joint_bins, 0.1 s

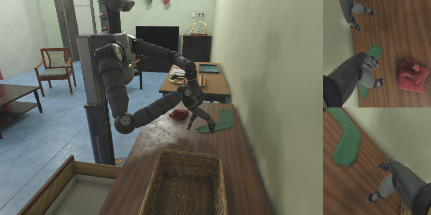R joints 20 39 -25 111 27 -81 29, 522 -264 893, -6 -6 -100, 100 4 -6, 96, tips 15 -12 123, 21 105 124, 4 106 125, -12 107 121, -28 104 102. L joints 71 15 -83 92 61 -79 3, 501 -18 931, 4 42 -90, -34 86 39, 37, tips 15 -20 124, 21 -72 126, 4 -72 125, -12 -73 121, -28 -75 109. Torso joints 746. Base. Camera 376 -1182 1445, -5 90 -43, 100 6 0

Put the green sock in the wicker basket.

129 130 125 128 129 129 130 255 128 128 128 128 128 128 128 128 128 128 128 128 128 128 128 126 128 130 125 123 130 138 99 128 128 128 128 128 128 128 128 128 128 128 128 128 128 128 128 128 128 128
